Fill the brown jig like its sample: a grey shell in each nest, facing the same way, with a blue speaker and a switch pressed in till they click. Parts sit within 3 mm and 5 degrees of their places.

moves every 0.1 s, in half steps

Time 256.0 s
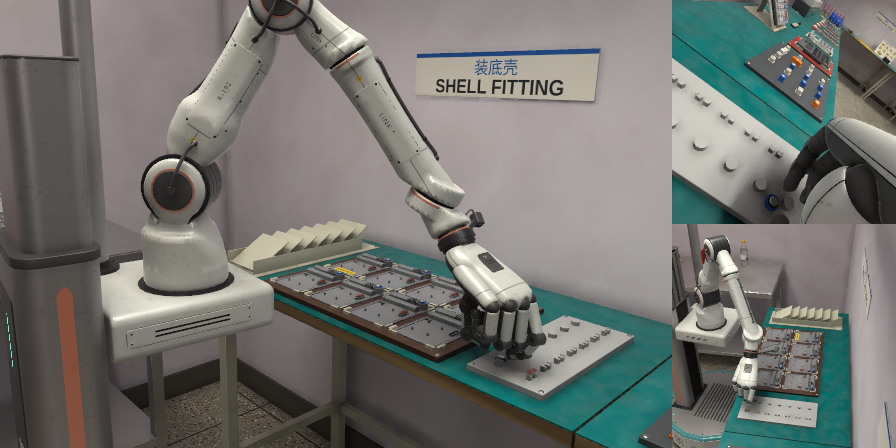C513 R570611486500600500568500426016t524540654i525593657m509562605r486557594l470556585e478467509

R503500500t500505500i500495500
R506504501
R508508501i500495500
R510510502499500498500i500497500
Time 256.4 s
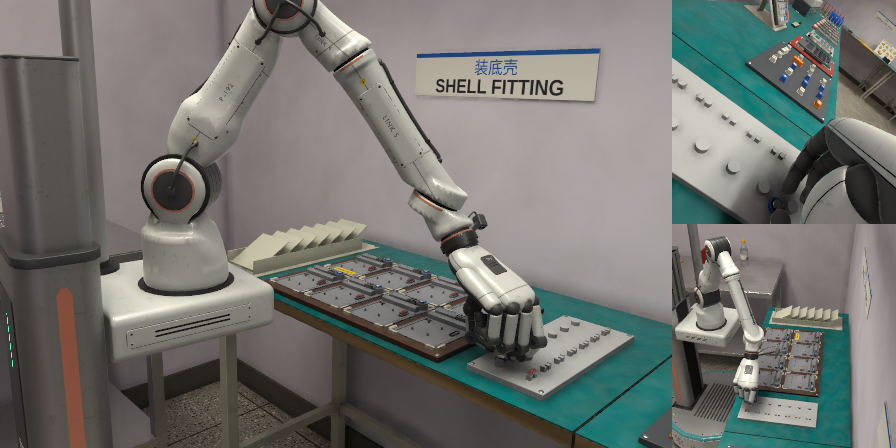C513 R572613486500600500568500426009t524545654i525589657m509562605r486557594l470556585e480468509

R507508502t500501501
R503506503t500502500
R501506502t500500499i500497499r500501500l500500499
Rt500501500i500499500l501500500
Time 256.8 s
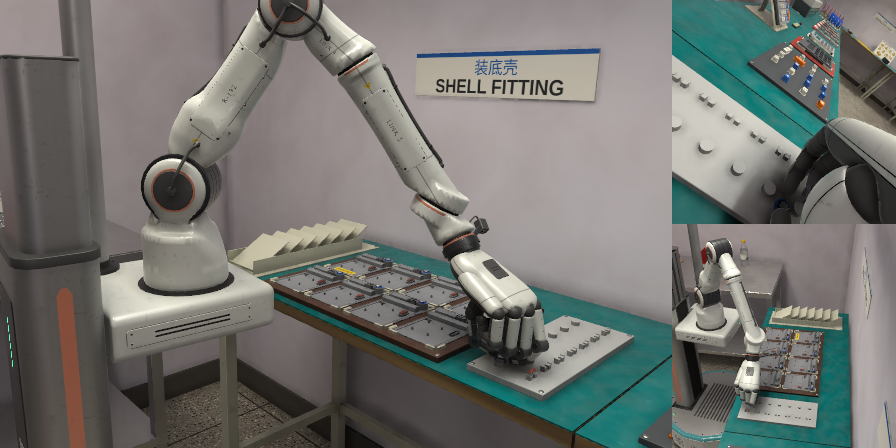C513 R573615486500600500568500426007t524546654i525587657m509562605r486557593l469556584e482470509

R498500501t500501500i500498499
Rt501503499i501496498m500500497r500500497l501500498
Rt500501500i500499500m500500501r500500501l500500501
Rm500500501r500500501l500500501
hold
